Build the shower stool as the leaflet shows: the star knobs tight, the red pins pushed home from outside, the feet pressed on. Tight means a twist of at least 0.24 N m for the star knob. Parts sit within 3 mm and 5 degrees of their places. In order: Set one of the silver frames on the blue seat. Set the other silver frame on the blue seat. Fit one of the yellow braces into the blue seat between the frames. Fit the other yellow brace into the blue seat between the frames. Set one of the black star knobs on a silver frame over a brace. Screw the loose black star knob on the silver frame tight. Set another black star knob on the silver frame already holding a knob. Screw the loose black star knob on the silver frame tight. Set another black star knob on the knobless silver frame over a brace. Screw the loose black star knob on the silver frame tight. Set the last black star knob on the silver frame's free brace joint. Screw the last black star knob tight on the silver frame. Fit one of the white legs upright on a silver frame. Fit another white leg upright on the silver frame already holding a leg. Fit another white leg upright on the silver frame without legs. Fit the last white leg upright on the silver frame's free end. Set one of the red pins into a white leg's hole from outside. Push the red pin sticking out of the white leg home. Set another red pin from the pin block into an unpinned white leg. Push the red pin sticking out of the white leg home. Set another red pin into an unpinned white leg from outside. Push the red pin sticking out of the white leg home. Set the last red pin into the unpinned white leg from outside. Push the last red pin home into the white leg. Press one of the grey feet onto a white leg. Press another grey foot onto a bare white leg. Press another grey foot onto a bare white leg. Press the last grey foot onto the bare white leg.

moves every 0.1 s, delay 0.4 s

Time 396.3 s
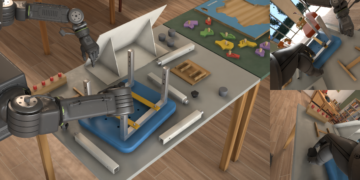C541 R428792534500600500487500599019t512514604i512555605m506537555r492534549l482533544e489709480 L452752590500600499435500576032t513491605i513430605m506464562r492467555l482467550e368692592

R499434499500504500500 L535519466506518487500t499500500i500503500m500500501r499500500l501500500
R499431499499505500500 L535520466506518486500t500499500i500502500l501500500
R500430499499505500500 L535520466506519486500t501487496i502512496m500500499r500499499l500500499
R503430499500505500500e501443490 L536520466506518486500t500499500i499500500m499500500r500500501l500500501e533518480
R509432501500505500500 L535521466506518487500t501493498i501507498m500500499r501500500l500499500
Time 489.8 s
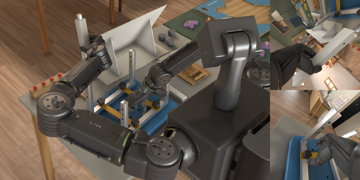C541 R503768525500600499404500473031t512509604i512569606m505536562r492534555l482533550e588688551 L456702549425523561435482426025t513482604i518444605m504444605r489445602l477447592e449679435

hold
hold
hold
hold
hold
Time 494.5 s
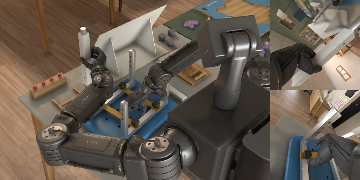C541 R503768525500600499404500473031t512509604i512569606m505536562r492534555l482533550e588688551 L457711543422498563437494422025t513481604i517444605m503444605r490445602l476446592e448703429

L501541499500499500500
L501535498
L501528498
L501519499
L501513499
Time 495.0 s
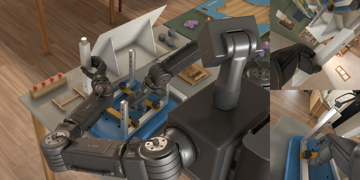C541 R503768525500600499404500473031t512509604i512569606m505536562r492534555l482533550e588688551 L457724544422498563437495422025t512481604i517444605m503444605r490445602l476446592e451711429

hold
hold
hold
hold
Lt499492499i500503500m500501500r500501500l500501500
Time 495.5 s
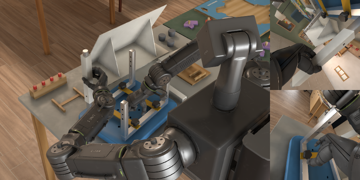C541 R503768525500600499404500473031t512509604i512569606m505536562r492534555l482533550e588688551 L457735543422498562438495422025t512482604i517444605m503444605r490445602l476446592e454719428

Lt500499500i500501500m500501500r500501500l500500501
Lt500501500i500499500m500499500r500499500l500499500
Lt500501500i500498500m500498500r500498500l500498500
Lt499502500i500497500m500497500r500497500l500497499
Lt500503500i500497500m500497500r500496500l500497500
Lt500507500i500492500m500491500r500490500l500488500
Lt500504500r500491500l500487500
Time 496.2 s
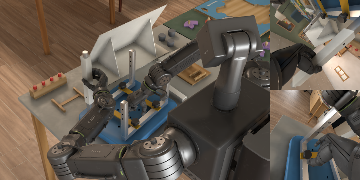C541 R503768525500600499404500473031t512509604i512569606m505536562r492534555l482533550e588688551 L457736543422498562438494422027t513483605i517443605m503444605r490445602l476446592e454719428

Li500494500m500494500
hold
hold
hold
hold
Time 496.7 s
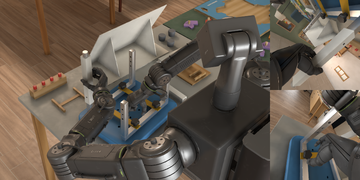C541 R503768525500600499404500473031t512509604i512569606m505536562r492534555l482533550e588688551 L457736543422498562438494422041t513489605i517436605m503435605r490435602l476434592e454719428

hold
Rt500499500i500501500
Rt500495501i501506501m499501510r500499504l501499501
Rt500488500i503513500m498512529r500499520l502496511
Rt501484499i505516499m498531539r498519541l499508532
Rt501486498i504513498m499548531r497546541l494536539
Rm500537514r497549525l492553524
Rm500523501r500537506l495545504
Rt500498500m500511499r501518499
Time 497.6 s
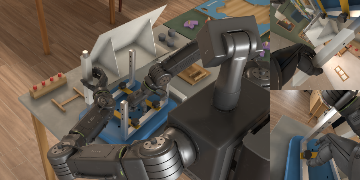C541 R503768525500600499404500473041t512504605i513576606m505537575r492532562l483531553e588688551 L457736543422498562438494422043t513489605i517433605m503433605r490433602l476431592e454719428

Rr501509499l501509496
hold
hold
R503494508499498502500t500505501i500495501m500494500r500494500l500495503 L509500492
R506488518497497504500t500511501i500489501m500488500r500488500l500491504 L517500484501500500500e498502493
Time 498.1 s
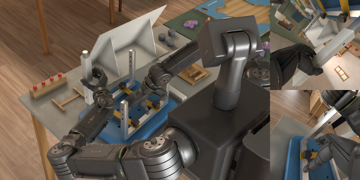C541 R503768525500600499404500473081t513490603i517589604m503587605r489586603l476584588e588688551 L457736543422498562438494422043t513489605i517433605m503433605r490433602l476431592e454719428

R509480533495495506500t500508501i500488501m500488500r500489500l500491504 L522501472503501501500e497506483
R512473544493493508500t500506500i500496500m500495500r500496500l500498501 L519500462506501503500e496510473
R515469552493491510500t500505500i500497500m500496500r500496500l500498501 L500501454511501505500e496514458
R518469556493490512500t500510501i500496500 L479501450515501507500e496513448
R521475558495490511500t500502500i500499500r500499500l501500500 L459501452513501506500e493503445
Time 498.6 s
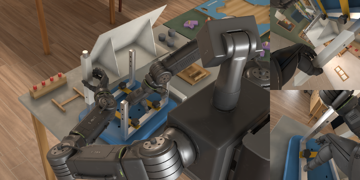C541 R503767528498600498404498471077t513494604i517583605m503584605r490584603l477582589e589687551 L459736541422498562438495422043t513489605i517433605m503433605r490433602l476431592e454720427

R525483559498490510500t500509500i500497500m500498500r500499500l500499500 L448502456507501504500e491492450
R529495557504489507500t500498500i501500500m500499500 L443501466497500499500e488480460
R533506555508490506500 L443500476489499495500
R536517550513490503500i500501500l500499501 L452499485486498494500
R538526546516492502500 L464498490488498495500
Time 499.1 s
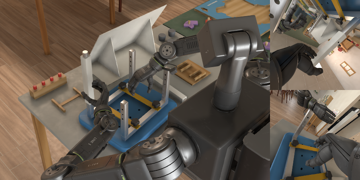C541 R509755549486598488409482461058t513505605i517575606m503576605r490576602l477578591e604693551 L457736524423484562437502422043t512489605i517433605m503433605r490433602l476431592e452723410

R539532543518492500500 L480498494493499497500
R539535541519493500500l500501500e504510497 L491498497
R538535538519493500500e502510498
R535536536519493500500
R530536531517494499500
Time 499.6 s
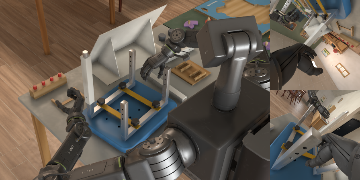C541 R522758572479598496418480446059t513504605i518575606m503575605r490576602l477576591e608699550 L436737514422495563438496422043t513489605i517433605m503433605r490433602l476431592e447714397

R524536524513495499500
R516532514508497499500
R508526506504499500500
R503516501502500500500
hold
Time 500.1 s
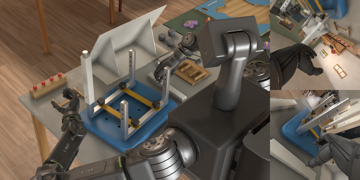C541 R537773590478595519424495435059t513503605i518575606m503575605r490576602l477577591e609704548 L433737513422497563438495422043t512489605i517433605m503433605r490433602l476431592e447713396

hold
hold
R500499499
hold
R500501499t500502500i500496500m500495500r500496500l500495501
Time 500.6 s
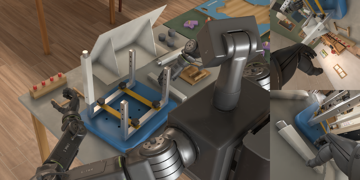C541 R541783594477594525426500433059t513503605i518575606m503575605r490576602l477577591e607710547 L433737513422497562438495422043t512489605i517433605m503433605r490433602l476431592e447713396

R500505499l500495501
R500510499t500503500i500496500m500495500r500496500l500495500
R500512499i500496500m500495500r500495500l500499499
R500513499t500502500i500496500m500495500l500501499
R500513498t500503500i500496500m500495500r500495500l499503498
R500512499i500495500m500495500r500495500l499503498
R500510499t500503500i500495500m500495500r500495500l499503498
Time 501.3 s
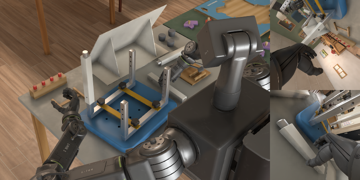C541 R541786594477594526426500433052t513506605i517571606m503570605r490571602l477569593e605711547 L433737513422497562438495422043t512489605i517433605m503433605r490433602l476431592e447713396

R500507499t500503500i500494500m500495500r500495500l499507498
Rt500504500i500494500m500495500r500494500
R500501499t500504500i500494500m500495500r500494500l499507498
Rt500505500i500494500m500495500r500494500
Rt500505500i500494500m500495500r500494500
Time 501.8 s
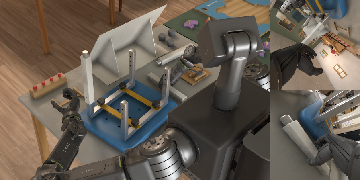C541 R541792594477594525426500433041t513509605i517563606m503562605r490564603l478568593e602714546 L433737513422497562438495422043t512489605i517433605m503433605r490433602l476431592e447713396

Rt500506500i500493500m500495500r500494500
Rt500502500i500493500m500495500r500494500
Rt500506499i500497499m500499499r500495500
Rt500513497i500496498m500499499r500498499
Rt501519496i500495497r500497499l500502500
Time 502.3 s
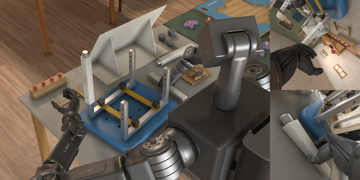C541 R541792594477594526426500433027t513515605i517555606m503555606r490555603l477573592e601715546 L433737513422497562438495422043t512489605i517433605m503433605r490433602l476431592e447713396

R501497498t501517496m500498499 L499500498
R500487498500501500500t500515497i500492498r500497499 L493500492
R500475499m500497499r500496498e511483505 L485500485
R497461503497505502500t499514497e512478506 L476499476
R494453506494509504500i499491497r500497499l500499500e510478506 L470499471
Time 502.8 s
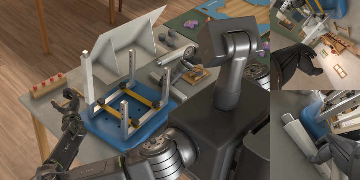C541 R541792594477594526426500433025t513516605i518554605m503554605r490552603l477574592e601715546 L433737513422497562438495422043t512489605i517433605m503433605r490433602l476431592e447713396

R490451510490514507500e505483505 L471500472
R488453513488516508500 L477500478
R486456514487518509500 L487500487
R486457515487518509500
R486458515487519509500
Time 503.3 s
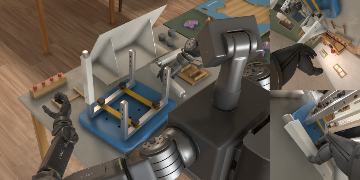C541 R540780596477594524421496438025t514517605i517554606m503553605r489552602l477574592e606709548 L425737505422497563438495422043t512489605i517433605m503433605r490433602l476431592e447712390

R486458515486519509500t498514497l500499500e497497500
R486458514486519509500e497499501
R486458514486519509500e497497501
R486458514487519509500e497492503
R486458514487519509500e497493502
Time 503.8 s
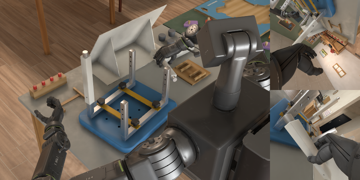C541 R533761602470595512410476464025t514517605i517554606m503553605r489552602l477574592e606704549 L420737501422497563438495422043t512489605i517433605m503433605r490433602l476431592e448711385

R486458514487519510500e498495501
R486458514487519510500
R487458514487519509500
R487458514487519509500
R487458513487519509500
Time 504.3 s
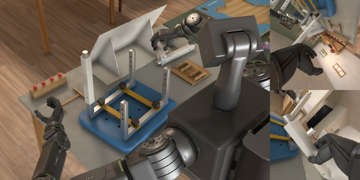C541 R527744608460592503408460496025t513516605i517553605m503553605r489552603l477573592e606701549 L421737501422497562438495422043t512489605i517433605m503433605r490433602l476431592e448711385

R486458513487519509500
R486458513487519509500
R486458513487519510500
R486458513487519510500e493480503
R486458513487519510500
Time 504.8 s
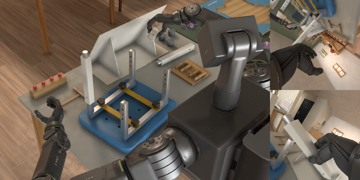C541 R520726614449586498418451530025t513516605i517553605m503553605r489552603l477573592e606698550 L421737501422497562438495422043t512489605i517433605m503433605r490433602l476431592e448711385

R486458513487519509500
R486458513487519509500
R486458512487519509500
R486460511487519509500
R484463509487519509500t498514497i500493498l500499500
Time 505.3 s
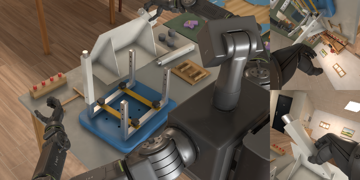C541 R514709621437578498437451560025t513516605i517553605m503553605r489552603l477573592e604690551 L421737501422497562438495422043t512489605i517433605m503433605r490433602l476431592e448711385

R482466506486519509500
R480470501486519509500e478461495
R478474497486519509500e476456491
R476480491487519509500e472451487
R474486486487519509500e467453484
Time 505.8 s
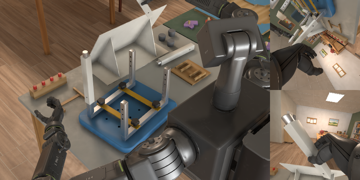C541 R507693626428569502463459583025t512516604i517553605m503553605r489552603l477572592e599679551 L421737501422497562438495422043t512489605i517433605m503433605r490433602l476431592e448711385

R473494481488518508500e466458481
R473501478488517508500e470472485
R470508472488517508500e477492493
R465514465488518509500t500514497r501495498e482509500
R460518459488519509500e479521504
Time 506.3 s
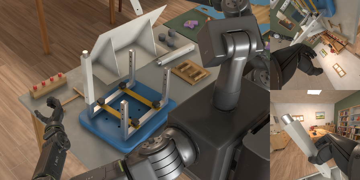C541 R496684624421560509491474596025t512516604i517553605m503554605r489553603l476571592e589661547 L420737501422497562438495422043t512489605i517433605m503433605r490433602l476431592e448711385

R457520456487519510500e472527504
R457521455487519509500e465530502
R458521456487518509500r501497499e459529497
R463519461489516508500e459520491
R472516469491512506500
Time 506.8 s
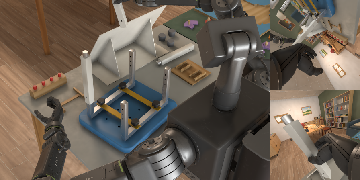C541 R481688611418554520519492598025t512516604i517553605m503554605r489552602l476572592e580657544 L421737501422497562438495422043t512489605i517433605m503433605r490433602l476431592e448711385

R482510480494508504500
R492504489
R498501496
hold
hold
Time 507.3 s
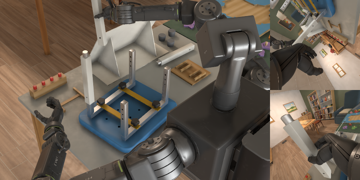C541 R465696595418549531541511591025t512516604i517553605m503554605r490553602l477572592e565666542 L420738501422497562438495422043t512489605i517433605m503433605r490433602l476431592e448711385

hold
hold
hold
R503498500t501514497 L502498500
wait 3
B500500499
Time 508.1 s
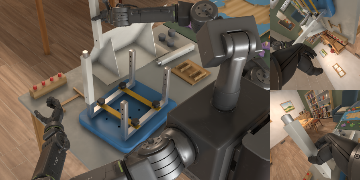C541 R463697593419549531543513589025t512516604i517553605m503554605r490553602l477572592e562667541 L420738501422497562438495422043t512489605i517433605m503433605r490433602l476431592e448711385

B499504490
B498510473
B496517455
L501499499 B495521443
B495523439
B496522443
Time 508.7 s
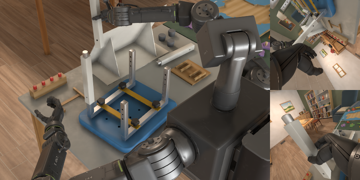C541 R465697594419549532543514589025t513516604i517553605m503554605r490553602l477572592e563667541 L421737502423497563437495423043t512489605i517433605m503433605r490433602l476431592e448711386

B497518454
B498511470
hold
hold
hold
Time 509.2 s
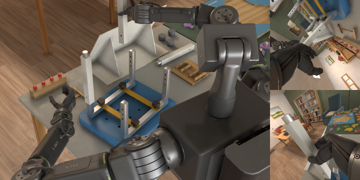C541 R493697602427549547560513579025t513516604i517553605m503554605r490553602l477572592e579667531 L432737521436497577423495436043t512489605i517433605m503433605r490433602l476431592e436711402

hold
hold
R500506498
R501513497
R501518497
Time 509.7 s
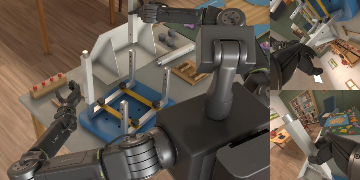C541 R500697604429549551564514576025t513516604i517553605m503554605r490553602l477572592e582667528 L436737526440497580420495440043t512489605i517433605m503433605r490433602l476431592e433711407

R501516497
R501511498
hold
hold
hold
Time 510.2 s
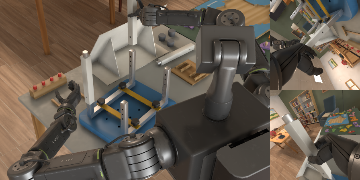C541 R500700604429549551564513576025t513516604i517553605m503554605r490553602l477572592e582668529 L435737526440497580420495440043t512489605i517433605m503433605r490433602l476431592e433711407

R501503500503500500500e498510502
R500507501504500500500e498514502
R500510501504500500500e499516502
R501508500e499513502
R502506499e500512502
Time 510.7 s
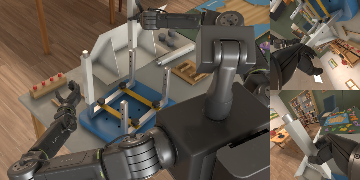C541 R500703603429549551564513576025t513516604i517553605m503554605r490553602l477572592e582670529 L435737526440497580420495440043t512489605i517433605m503433605r490433602l476431592e433711407

R502504498e500511502
R501503497e500509501
R501501495e501508501
R502500493502500501500e502508502
R502499491503500501500e504509502
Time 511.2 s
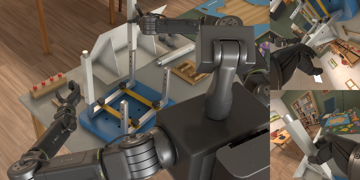C541 R500707604429547553564510576025t513516604i517553605m503554605r490553602l477572592e583675530 L435737526440497580420495440043t512489605i517433605m503433605r490433602l476431592e433711407

R503499488506500501500e507509502
R503499486509500501500e507510502
R502501485511500501500e505512502
R502500486511500501500e504514502
R502501486511500501500e503515502
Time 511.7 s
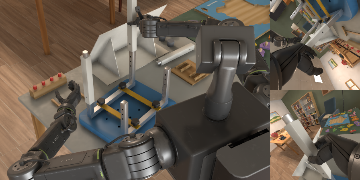C541 R500708602429545554564509576025t513516604i517553605m503554605r490553602l477572592e584678531 L435737526440497580420495440043t512489605i517433605m503433605r490433602l476431592e433711407

R502502487511500501500e504517501
R502503491508500501500e501516500
R501504496e500515500
R501505500e498513500
R501506502e500512499
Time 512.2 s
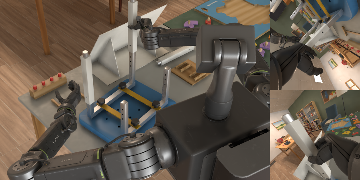C541 R500708596429536560564498577025t513516604i517553605m503554605r490553602l477572592e587683532 L435737526440497580420495440043t512489605i517433605m503433605r490433602l476431592e433711407

hold
hold
hold
hold
hold
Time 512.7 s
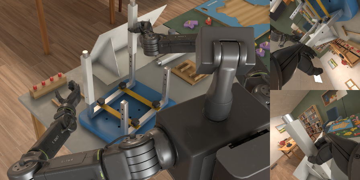C541 R500710595428532562564494577025t513516604i517553605m503554605r490553602l477572592e588689532 L435737526440497580420495440043t512489605i517433605m503433605r490433602l476431592e433712406

R501510499e498512499
R501521499e497522498
R501532499e497534496
R501537500e496538494
R501540500e496543491
R501540499500499500500e496541490
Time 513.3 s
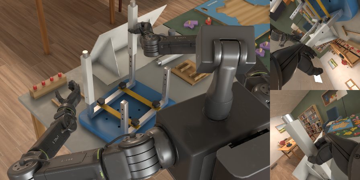C541 R500712596428532562564494577025t513516604i517553605m503553605r490553602l477572592e588690532 L435737526440497580420495440043t512489605i517433605m503433605r490433602l476431592e433711407

R501536499e496537489
R501528499e496530490
R502520499e496522492
R502513499e496516494
R501507499e497511495
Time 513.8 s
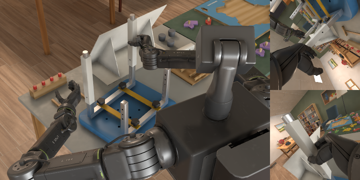C541 R500728596428532562563494577025t513516604i517553605m503553605r490553602l477572592e587706529 L435737526440497580420495440043t512489605i517433605m503433605r490433602l476431592e433711407

Re497506497
R501500499
hold
hold
Rt500507499i500496499m500498499r500498499
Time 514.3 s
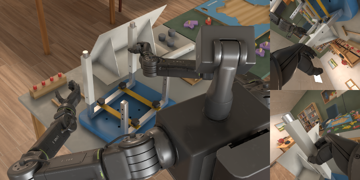C541 R500736596428532561563494577025t513516604i517553605m503554605r490553602l477572592e587715526 L435737526440497580420495440043t512489605i517433605m503433605r490433602l476431592e433711407

Rt499500500i499500500m500499500r500499500
Rt500499500i500501500m500501500r500501500l500501500
Rt500499500i500502500m500502500r500502500l500502500
Rt500498500i500502500m500503500r500503500l500501500
Rt500497500i500503500m500503500r500503500l501501500
Rt500493500i500511500m500512500r500512500l501505499
Rt499495500r500512500
Rt499499500
Rt499502500
Rr499501500l500498501
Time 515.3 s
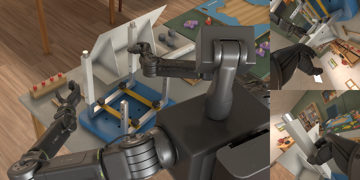C541 R500736596428532561563494577033t513513605i517557606m503557605r490556603l477574592e587716526 L435737526440497580420495440043t512489605i517433605m503433605r490433602l476431592e433711407

Rl500497501
Rt500501500l499498500
Rl499498500
Rl499498500
Rl500496500
R502499498t500497500i500503500m500503500r500503500l501498500
R509496493t500492500i500508500m500508500r500508500l501504500
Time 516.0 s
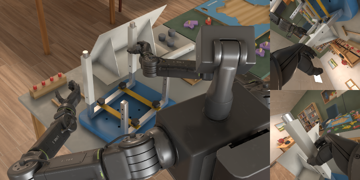C541 R500736596428532561563494577044t512511605i517567606m503567605r489567603l477575591e587716526 L435737526440497580420495440043t512489605i517433605m503433605r490433602l476431592e433711407

R516493485e519509498
R523490476500499499500e529516495
R525490468500496497500e534522492
R519494460500491494500e533523489
R509499454500487490500e529522488
R501504451500483488500
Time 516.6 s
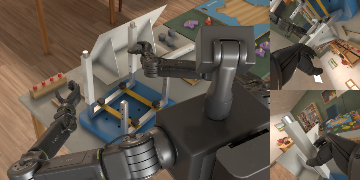C541 R502735594428532561563494577056t512505605i517573606m503574605r489574603l477576591e590716526 L435737526440497580420495440043t512489605i517433605m503433605r490433602l476431592e433711407

R496506451500482487500
R494507451500481486500
R493508451500480486500
R495509451500480486500e513494501
R497510453499480486500e513492502
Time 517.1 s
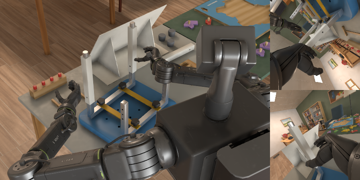C541 R508734577424540552552489585059t512503605i517575606m503575605r489575603l477576591e603725522 L436737526440497580420495440043t512489605i517433605m503433605r490433602l476431592e433711407

R500512456499480486500e514490503
R504514460499480486500
R510516465499481486500
R515518469499481486500
R522521475499481486500
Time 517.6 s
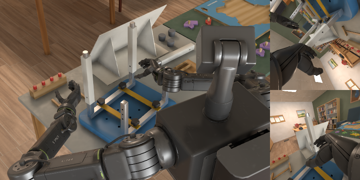C541 R506738556423556530524481595059t512503605i517575606m503575605r489575603l477576591e610724522 L436737526440497580420495440043t512489605i517433605m503433605r490433602l476431592e433711407

R528524480499480486500
R535526486499481486500
R540528490499481486500e538476494
R544531494499481486500e538474492
R547532496499481486500
